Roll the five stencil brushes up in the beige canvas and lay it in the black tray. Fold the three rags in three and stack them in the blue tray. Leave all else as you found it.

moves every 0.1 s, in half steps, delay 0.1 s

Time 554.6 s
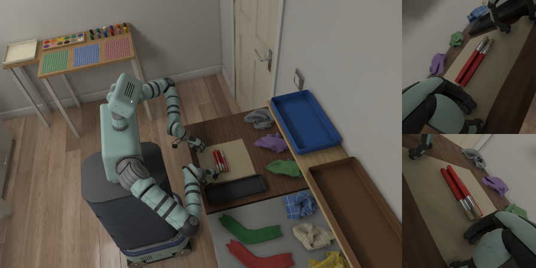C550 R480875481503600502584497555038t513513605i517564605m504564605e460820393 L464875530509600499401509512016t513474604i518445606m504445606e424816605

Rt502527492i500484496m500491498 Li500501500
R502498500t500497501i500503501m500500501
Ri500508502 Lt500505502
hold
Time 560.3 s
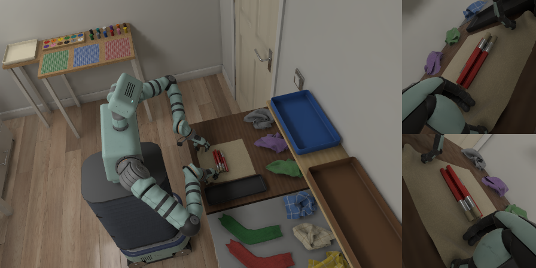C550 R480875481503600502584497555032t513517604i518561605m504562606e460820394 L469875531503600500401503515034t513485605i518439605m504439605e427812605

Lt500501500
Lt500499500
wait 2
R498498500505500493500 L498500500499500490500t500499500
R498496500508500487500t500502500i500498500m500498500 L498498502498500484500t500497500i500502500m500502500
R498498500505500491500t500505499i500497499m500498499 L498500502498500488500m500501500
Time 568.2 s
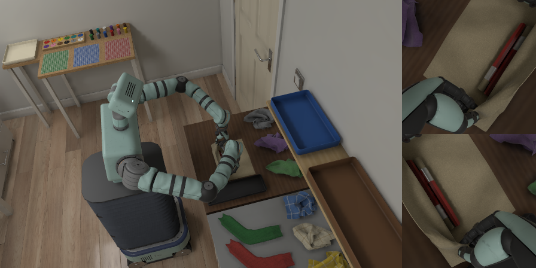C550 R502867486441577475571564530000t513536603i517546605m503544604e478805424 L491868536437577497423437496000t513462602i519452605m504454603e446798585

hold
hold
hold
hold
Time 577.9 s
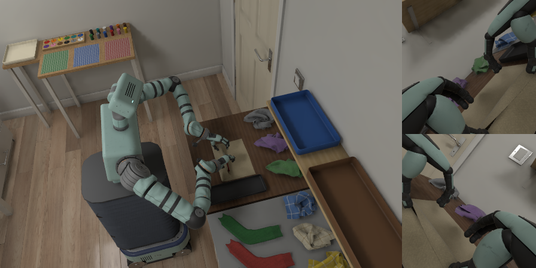C550 R504865499525592531579463548044t513511605i518568605m504568606e465820401 L498866525536592483408538509044t513489604i518432605m503432605e433809600

R510498503 L510498501
R510500503 L510500501
R508502503 L510500503
R508502503 L510502503
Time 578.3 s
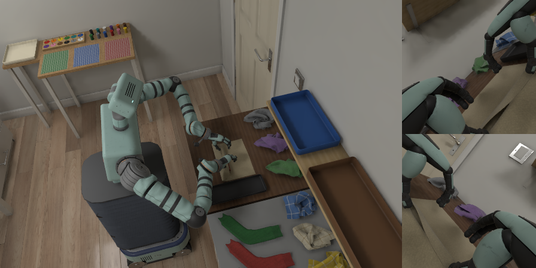C550 R506866500524592531579463548044t513511605i518568605m504568606e466820402 L500866525536592483408538509044t513489604i518432605m503432605e434809599

R510502501 L508502503
R510504501 L508504503
R510504503 L510504501
R510502503 L510504501
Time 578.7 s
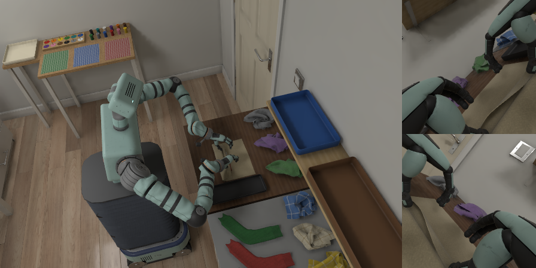C550 R508867500524592531579463548044t513511605i518568605m504568606e466820403 L503867526536592483408538509044t513489604i518432605m503432605e434810599

R510502501 L510502503
R510504503 L510504501
R510506503 L510506501
R508508501 L508506503e507498491
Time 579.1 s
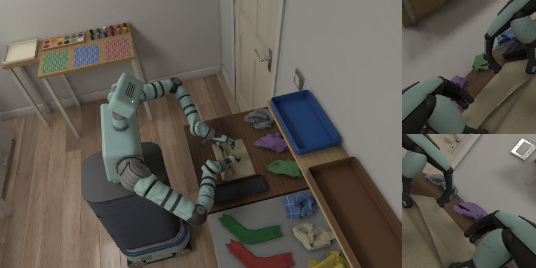C550 R511869501525592531579463548044t513511605i518568605m504568606e467820405 L505869526536592483408538509044t513489604i518432605m503432605e435810598

R508510501 L508508503
R508510501 L510508503
R510508503 L510506503
R508502503 L508502501
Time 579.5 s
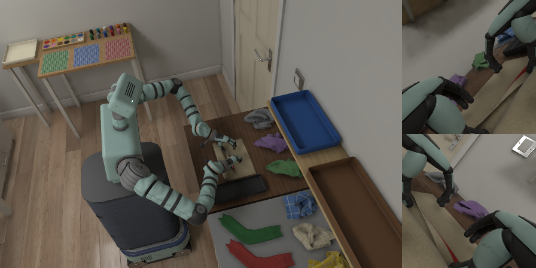C550 R514871501524592531579463548044t513511605i518568605m504568606e467821406 L508871527536592483408538509044t513489604i518432605m503432605e436810596

R506500503 L506500501
R508498501 L508498501
R510498501 L510496503
R510496503e507494509 L510496503
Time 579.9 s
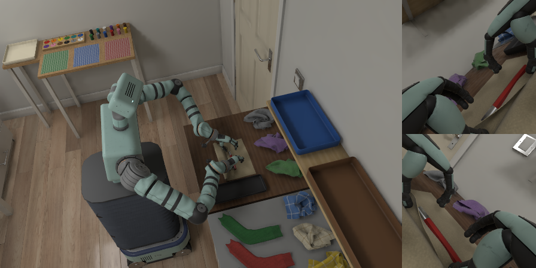C550 R516872502525592531579463548044t513511605i518568605m504568606e467821407 L510872527536592483408538509044t513489604i518432605m503432605e436811595

R508496503e507492509 L510496503
R508496503e507494507 L508496501
R508492501 L506494501
R506490501 L506492503
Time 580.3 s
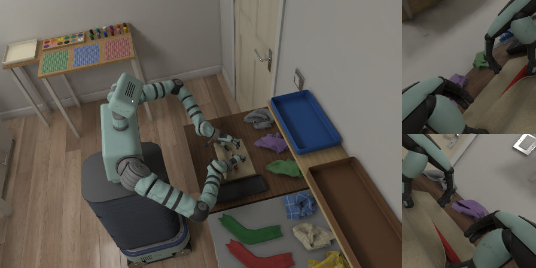C550 R518871503524592531579463548044t513511605i518568605m504568606e469820409 L512872528536592483408538509044t513489604i518432605m503432605e437810595

R506486501 L506486503
R504482501 L504482503
R502478502 L502478500
R502478502 L502476500
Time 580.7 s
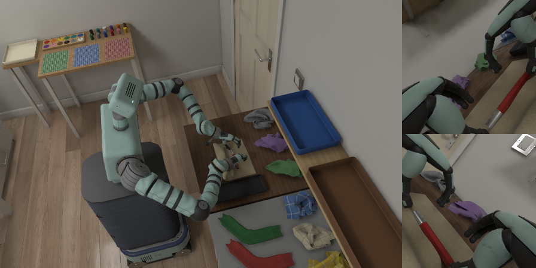C550 R519868503525592531579463548044t513511605i518568605m504568606e470818409 L514868528536591483408538509044t513489604i518432605m503432605e438808595

R500484500
hold
L498496500
hold
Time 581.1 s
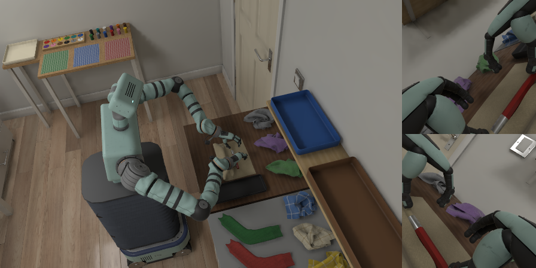C550 R520867503525592531579463548044t513511605i518568605m504568606e470817408 L514867529536592483408538509044t513489604i518432605m503432605e438807595

hold
hold
R498494500498504512500t500501500i500499500m500499500 L498494502498496514500t500499500i500501500m500501500
R498490498494508525500 L498490502494492527500e522454487
R499490496491508531500 L497488504493492531500e522446485
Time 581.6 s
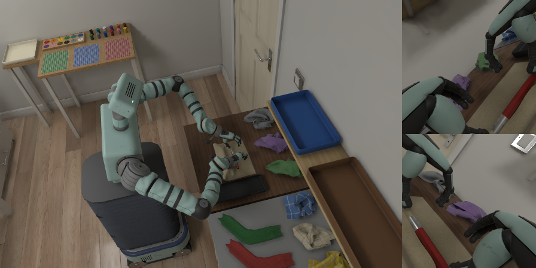C550 R520866503519594529583468547043t513511605i518567605m504567606e471816409 L514866529530594482405532506043t513489604i518433605m503433605e439805595

R499490496491508531500 L495490503493492531500e521450483
R501490496491508531500 L495492503493492531500e521452481
R498492498491508531500 L498492502495492532500
R498494498491508531500 L498492502495492532500
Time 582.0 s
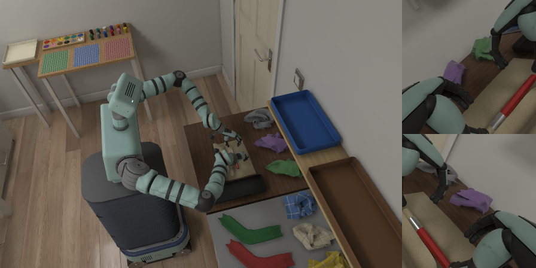C550 R519865502498597523590492542042t513512605i518567605m504567606e476806413 L513865529508597478400509499042t513488604i518433605m503433605e443794592

R498494498491508531500 L498494502493492531500
R498494500492508529500 L498494502494492529500
R498496500492508529500 L498496500494490529500
R498498500493510531500 L498498500491490531500
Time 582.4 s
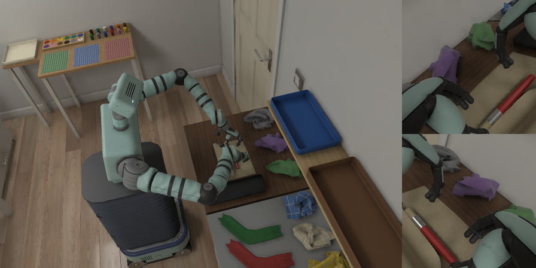C550 R519865501477596518592515537042t513512605i518567605m504567606e478800418 L512865530488596474401485493042t513488604i518433605m503433605e447786587

R498498502495512532500 L498498500490490529500
R498500502496512530500 L498500500490488529500
R500500502496510528500 L498502498490488529500
R498502502496510530500 L496504497490488529500
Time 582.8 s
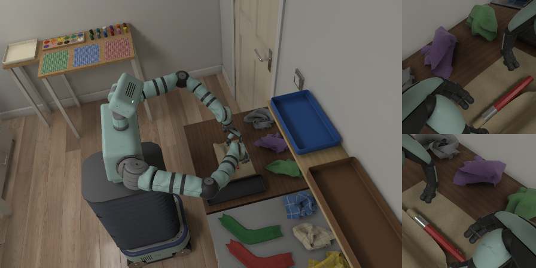C550 R518865502454587518587540527042t513512605i518567605m504567606e480799425 L512865529467587464409460486042t513488604i518433605m503433605e449789582

R498504502496512530500 L496504497490488527500
R498504500496512528500 L498504500490488527500
R496506499496510526500 L498504500492490527500
R494508499498506516500 L494508499496494516500
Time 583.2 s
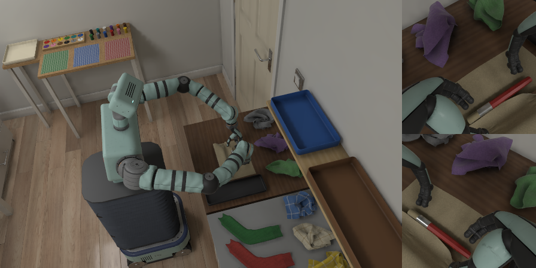C550 R518866502439577520579557520042t513512605i518567605m504567606e481800430 L512866529455577456420443483042t513488604i518433605m503433605e450793579

R494510499499502506500 L492512499
R492508499 L492508499500500500500
R492506499 L492506499
R490504497 L490504499
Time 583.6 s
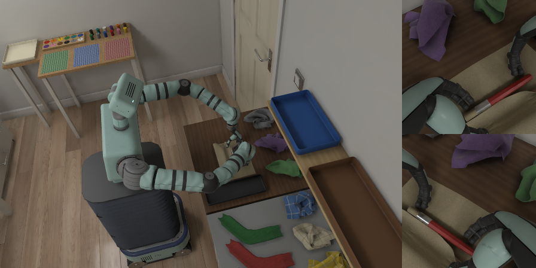C550 R517869502436574520577562518042t513512605i518567605m504567606e480802433 L511869528452574454423439482042t513488604i518433605m503433605e451796576

R488500496 L488500498
R486496496 L484496498
R482496497e501492496 L482496495
R482496497 L482496497
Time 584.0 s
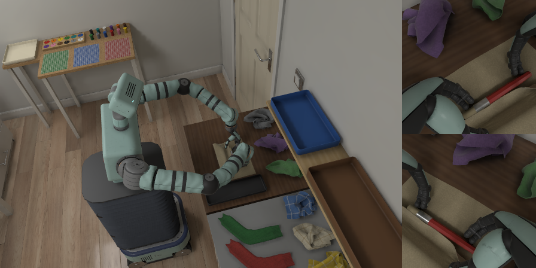C550 R514870501436574520577562518042t513512605i518567605m504567606e480803431 L508870528452575454423439482042t513488604i518433605m503433605e450796578

R484496496 L482496497
R484498496 L484498496e500494502
R484498496 L486498496
R486496496 L486496498
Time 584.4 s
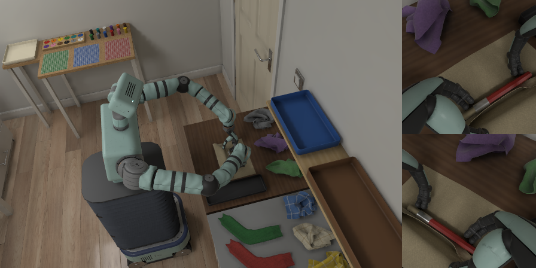C550 R511870500436574520577561518042t513512605i518567605m504567606e480801428 L505870527452575454423439482042t513488604i518433605m503433605e450793580

R486496498 L486496498
R486496498 L486496498
R486496496 L486496498
R488496498 L486498498
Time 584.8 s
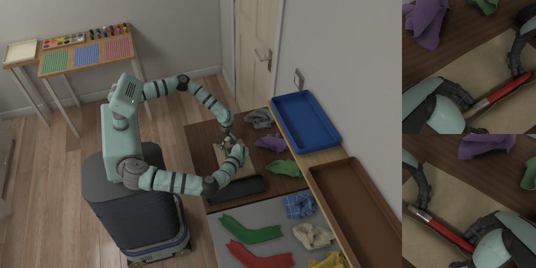C550 R509869500436574520577561518042t513512605i518567605m504567606e480800426 L503870526452575454423439482042t513488604i518433605m503433605e449792582

R490496499 L488498498
R492496499 L492496499
hold
R496498499
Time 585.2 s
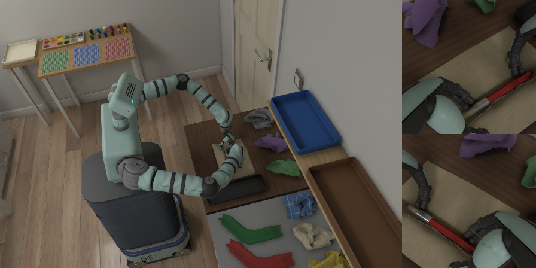C550 R507869500436574520577561518042t513512605i518567605m504567606e480800425 L501870526452575454423439482042t513488604i518433605m503433605e449792583

hold
hold
R500490498499498494500t499505500i500495500m500495500 L498490502503502494500t500495500i500505500m500505500
R503482496498496486500 L499484504508504489500
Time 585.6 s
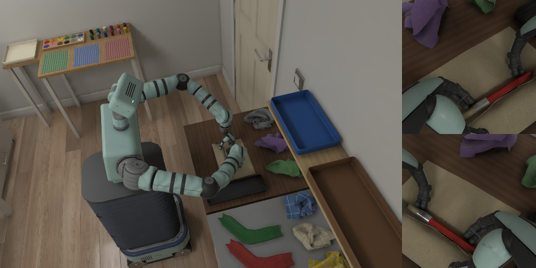C550 R508869499437575520578560518041t513513605i518566605m504566606e480800424 L501869526453576455422440482041t513487604i518434605m503434605e448791583

R501480494496494483500i500495500m500494500 L499480506510506487500i500505500m500505500
R501484492496494483500t500504500i500496500m500496500 L497482508510506485500t500496500i500504500m500504500
R501488494498494484500t501504499m500498499 L497486508510506485500t500499500i500501500m500501500
R501490494498494484500t500501500m500499500 L495492507510506487500t500494499i500503499m500502499
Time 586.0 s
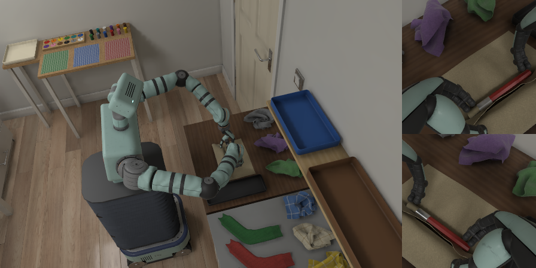C550 R508867498445582516583551520030t513518605i518561605m504560606e480797422 L502866528459583462416449482031t513483604i518439605m504440605e448787584

R499492492497494479500t500503500i500498500m500498500 L493494507511506483500t500501500i500499500m500501500
R496494489495494477500t500508499i500494499m500496500 L493494507513506480500t500495500i500503500m500502500
R496496487496494475500t500502500i500498500m500499500 L490496511515506480500t500500501i500500501m500500501
R496498487496494475500t500498500i500501500m500501500 L488498510515504480500t500496500i500502500m500501500e501478496
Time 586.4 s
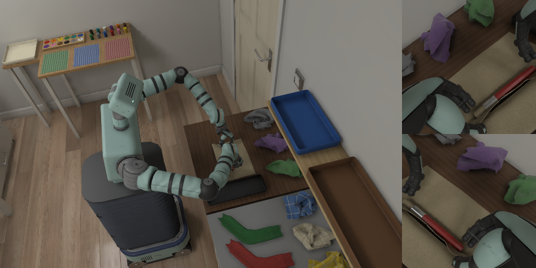C550 R509866496459590511590538523021t513523604i518556605m504557605e480794419 L501866530469591472409463482026t513480604i518441605m504441605e447782585

R494498487496496475500 L486498510515504480500t500501500i500499500m500499500
R494498485496496475500 L487498508515506480500
R494500487496494475500 L487498508515506480500i500499500
R494500489495494477500 L487500508515506480500
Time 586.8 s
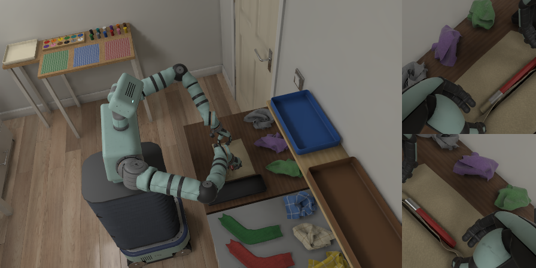C550 R509866492479597506595519526027t513519604i518559605m504559605e479793415 L499867533484598485403481482027t513480604i518440605m504440605e447778586

R493498493495494477500 L489500504515506480500m500501500
R492500497497494477500 L492500501515504482500
R494502499498496484500 L492502499510502487500
R496504499497500492500 L494504499505502493500
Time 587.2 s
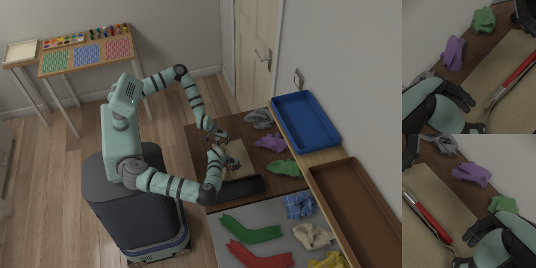C550 R508867491493600504595506529027t513519604i518559605m504559605e478795414 L498867534496600494401495484027t513480604i518440605m504441605e447778586

R498506500497500495500 L496506499505500497500
R498510500497500495500 L496510499504500499500
R496512499499500496500 L498512500504500499500
R496512499499500496500 L496514499505500497500
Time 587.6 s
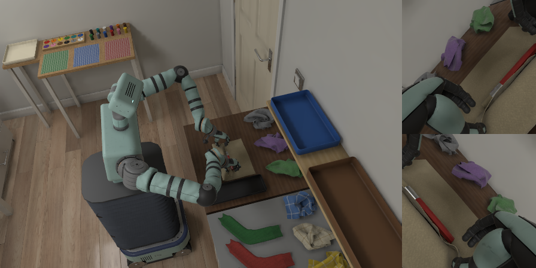C550 R508870491497600501596502529027t513519604i518559605m504559605e478797414 L498870534499600498401498485027t513480604i518440605m504441605e448781585

R496514499499500496500 L496516499
R498514502499500496500 L498514500503500496500
R498508502 L498508500
R498500500498500498500
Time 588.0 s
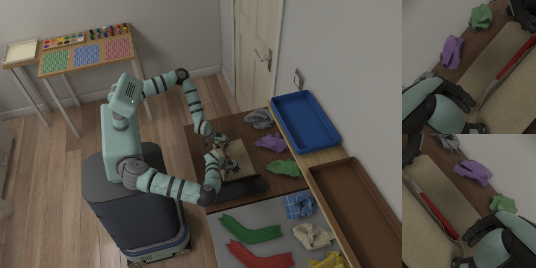C550 R508873491500600500596500529027t513519604i518559605m504559605e478800415 L498873534501600500401501485027t513480604i518440605m504441605e448784584

hold
hold
Rt500503500i500498500m500497500 Lt500498500i500502500m500503500
Rt500505500i500496500m500495500 Lt500496500i500504500m500505500
R498498502i500496500m500495500 Lt500496500i500504500m500505500
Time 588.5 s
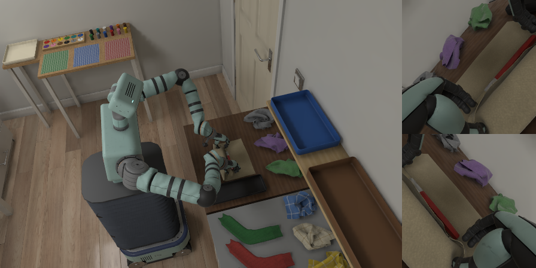C550 R508873491500600500596500529023t513521604i518557605m504557605e478800415 L498873533501600500401501485023t513479604i518442605m504444605e448784584

Rt500504500i500495500m500495500 Lt500496500i500504500m500505500
Rt500504500i500495500m500495500 Lt500496500i500504500m500505500
Ri500495500m500495500 Li500504500m500505500
Rt500504500i500495500m500495500 Lt500496500i500504500m500505500
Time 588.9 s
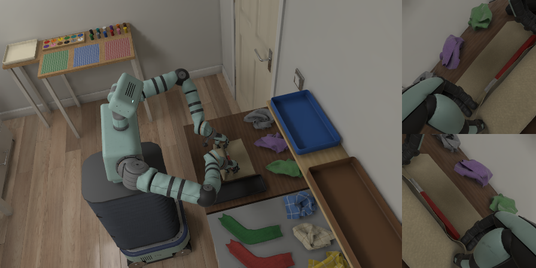C550 R508873491500600500596500529013t513526604i518552605m504551605e478800416 L498873533501600500401501485014t513475604i518446605m504449605e448784584

Rt500504500i500495500m500495500 Lt500496500i500504500m500505500
Rt500504500i500495500m500495500 Lt500496500i500504500m500505500
Rt500504500i500495500m500494500 Lt500496500i500505500m500505500
Rt500504500i500495500m500494500 Lt500496500i500505500m500506500
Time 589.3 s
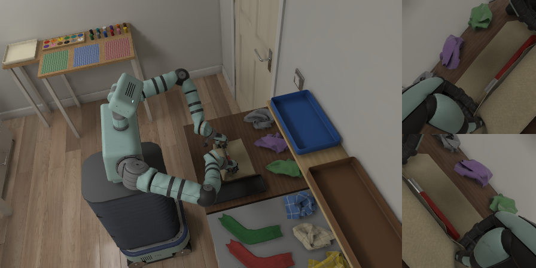C550 R508873491500600500596500529003t513530604i518546605m504546606e478800416 L498873533501600500401501485005t513470604i518451605m504455606e448784584

Rt500504500i500494499m500494499 Lt500496500i500505500m500506500
Rt500504500i500494498m500495499 Lt499495500i500505500m500505500
Rt500505500 Lt499495500i500505499
Rt500506500 Lt500494500i500506498
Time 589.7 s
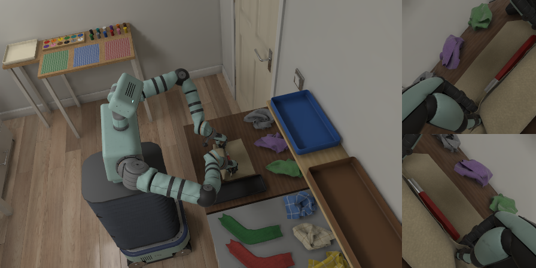C550 R508873491500600500596500529000t513532605i518542605m503540606e478800416 L498873533501600500401501485000t513467605i518456606m503460607e448784584

Rt500505498i499498499 Lt500492499i500506498
Rt501511496i499494498m500496498 Lt500493498i499504499m500504498
Rt501516494i498490496m501494497 Lt501488496i499507498m500505497
Rt502517494i499489496m501494497 Lt501482493i498512495m501507496
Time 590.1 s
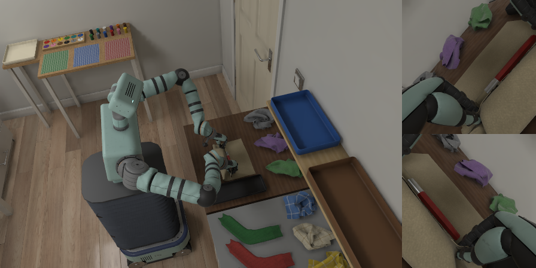C550 R508873491500600500596500529000t513533605i518542605m503539606e478800416 L498873533501600500401501485000t513466606i518457606m503460607e448784584

Lt502481493i498512495
hold
hold
Rt501517493
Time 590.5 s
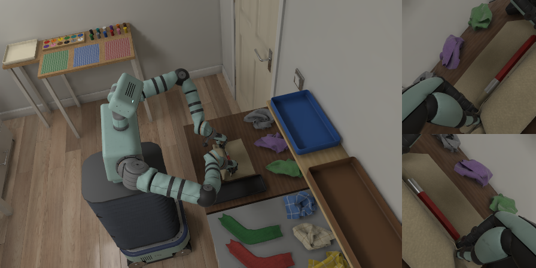C550 R508873491500600500596500529000t513533605i520540605m505540606e478800416 L498873533501600500401501485000t511466606i515457606m504461606e448784584

R500498500 L500498500
hold
hold
hold
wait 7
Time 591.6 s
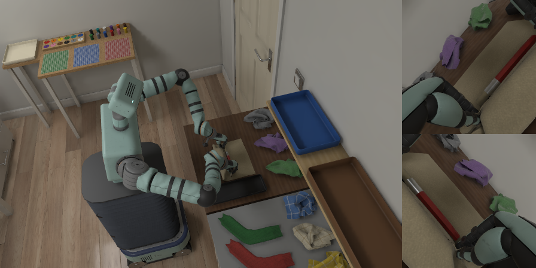C550 R509873491500600500596500529000t513533605i520539605m505540606e478800416 L498874533501600500401501485000t511466606i514457606m504461606e448784584

hold
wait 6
R498488500500500502500e503486505 L500490502500500502500
R498480500499500506500 L500482502499500504500
R498480500497500506500 L498478500499500506500
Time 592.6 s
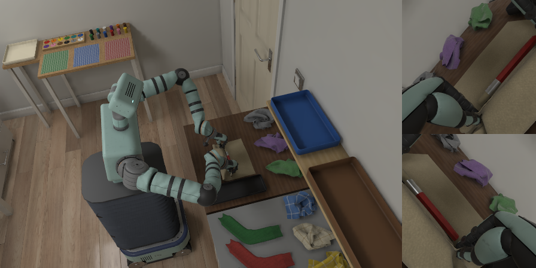C550 R509872491499600500596501529000t513533605i520539605m505540606e478799416 L498872534500600500401500485000t511466606i515457606m504461606e448784584

R498482500497500506500 L498480500499500506500
R500482500 L500482502499500506500e501480496
R500486500499500504500 L500486502499500506500
R498490500499500506500 L500488500501500506500
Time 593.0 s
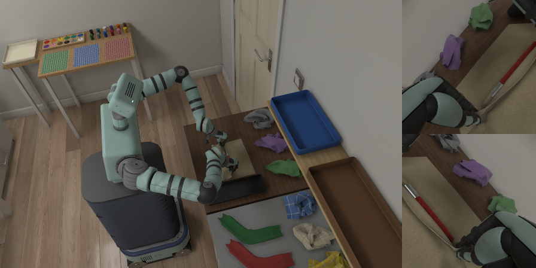C550 R509869491495600498596505529000t513533605i520539605m505540606e479796416 L498869534495600499401495485000t511466606i514457606m504461606e448780584

R498490500497500508500 L500492502499500506500
R502492500496500512500 L504496503498500512500
R506496501496502516500 L508496503497498518500
R510498501493502517500 L512496504497498518500
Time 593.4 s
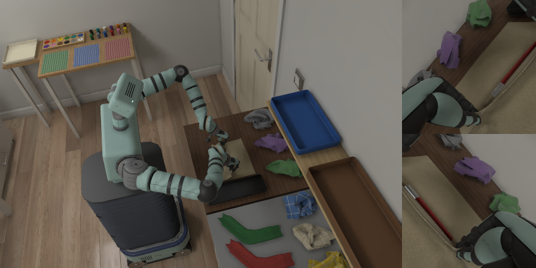C550 R509868491486599496595515528000t513534605i520539605m505540606e479793417 L499868534485599498402485484000t511466605i514457606m504461606e449777582

R514498504493500519500 L514498504497498518500
R514498504495500520500 L514498504497498520500
R514498504495502518500 L514498504495498520500
R512498502494502515500 L513498506496500516500
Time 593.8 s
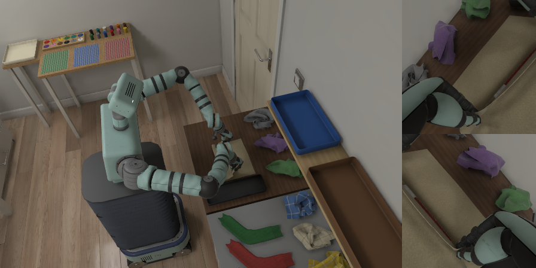C550 R512868492473596492592528527000t513534605i520539605m505540606e480792421 L502868535473596496405472484000t511466605i514457606m504461606e449778580

R512500502494502515500 L512500504498500514500
R510504503496502514500 L510504503498498514500
R508506503496502514500 L510508503498498514500
R508506501496502514500 L508508503498498514500
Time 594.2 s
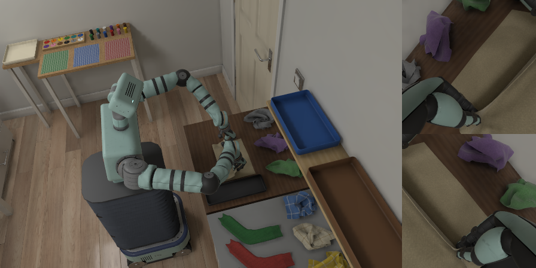C550 R514869492461591489588541524000t513534605i520539605m505540606e481794427 L505870536461592493410460484000t511466605i514457606m504461606e451782577

R504508503496500514500 L504508503498498514500
R500508500497500510500 L502506500497500510500
R498506500 L498506500497500506500
R498504500499500504500 L496506499499500504500
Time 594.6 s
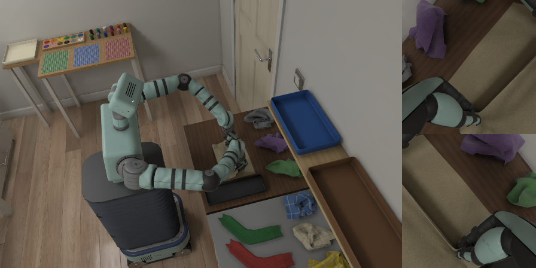C550 R515871492454588487585548523000t513534605i520539605m505540606e481796430 L506871536454588491413453484000t511466606i514457606m504461606e452786576

R498506500499500504500 L498504500499500504500
L498502500
hold
hold
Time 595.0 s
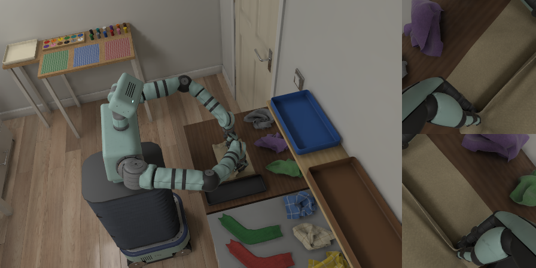C550 R515873492452587487584550522000t513534605i520539605m505540606e481797431 L505873536452587491414451484000t511466606i514457606m504461606e452788575

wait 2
R500496500500500498500t502516494i496493497 L500496502500500498500t503482494m500505497
R502496500501500496500t501504499i498503501m498505501 L504496503501500496500t502495499i502504499m499494501
R502496500501500494500t500480502i500523504m498528503 L504496501501500494500t501520502i502482503m499470504
R502496502501500494500t501463500i501541501m499542500 L500498500501500492500t501535500i503462500m500457500
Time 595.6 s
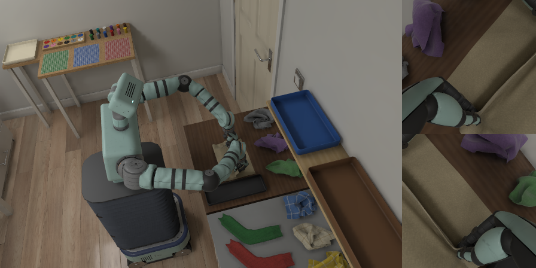C550 R516873492453588487585548523000t512534605i518541605m504540606e481797431 L506873536453588491414452484000t512465606i515456606m504460606e452788575

R500496502503500494500t501463499i500536499m500534498 L498496502503500492500t501537498i502463499m500466498
R498498500503500494500m501523497 L498498502503500494500t500525497m501474497
R498502500503500492500i499522494m501519496 L500502502501498492500i501478495m500479496e500492500
R500500500505502491500t500496499i499521493m500516497 L500500502497498490500i501480493m500483496
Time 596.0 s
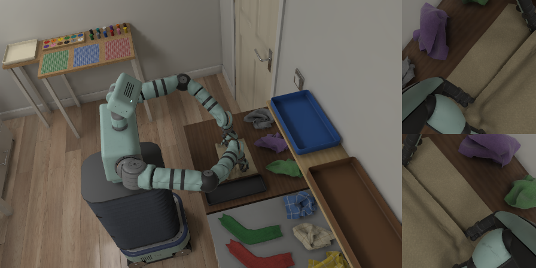C550 R516871493458590489587543523062t513499605i518571608m503575606e481796430 L506871536458591492411457483061t513500605i517429608m503425606e452786575

R500494498508502489500i499518493m500513498 L498496500498498488500i501483493m500486497
R494488497508502489500i499513493m500508499 L494490499498498488500i501488493m500491498
R490484499510504489500i500506495m500504500 L490482497496498487500i501497498
R488480500512504490500i501496501m500495501 L486480496496498485500i500505503m500504502
